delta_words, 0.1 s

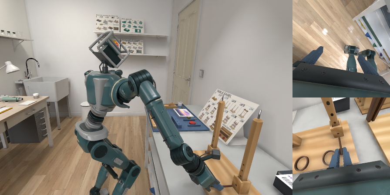R 283 456 435, 74 67 7, 10 0 -99, 12. L -263 379 1448, 0 100 0, 65 0 -76, 110. Base. Camera 514, 1 28 96, 100 -3 0

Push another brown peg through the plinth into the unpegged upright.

R right 4 away 1 close 12 B500500500
